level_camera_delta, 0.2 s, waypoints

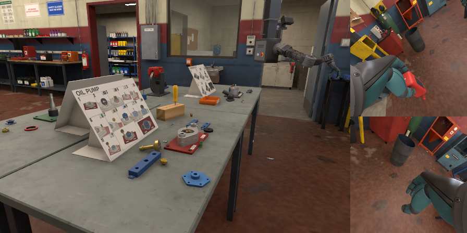R 1672 284 2403, -12 99 4, 93 12 -35, 36, tips 15 21 125, 21 72 126, 4 72 125, -12 73 122. L 1546 193 3026, 0 100 0, -95 0 31, 36, tips 15 -21 124, 21 -71 125, 4 -72 125, -13 -65 121. Base. Camera 1237, 0 29 96, 100 -1 0

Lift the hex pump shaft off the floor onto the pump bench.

R486556497500510499499t500500499i500500500r500500500 L500499500500500500485t504461485i499525491m500514495r501502500 B500500500
